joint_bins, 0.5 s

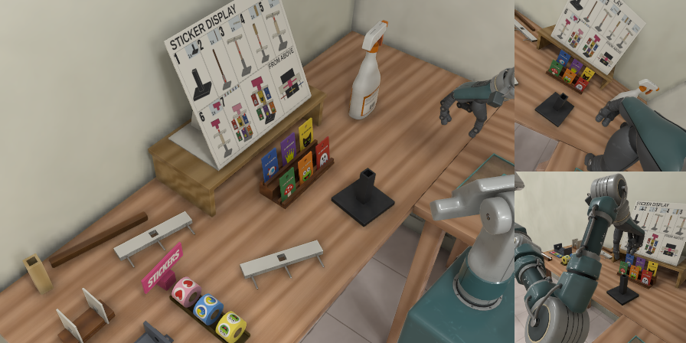R joints -44 78 96 118 96 -104 18, 321 -419 316, 0 3 -100, 100 -2 0, 53, tips 15 13 124, 24 81 125, 6 81 125, -10 40 66, -21 39 59. Torso joints 678. Base. Camera -67 627 1209, 50 -49 -72, -70 -71 -1

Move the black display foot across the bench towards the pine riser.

173 130 64 132 114 142 141 143 128 128 128 128 128 128 128 128 128 128 128 128 128 128 128 130 128 128 128
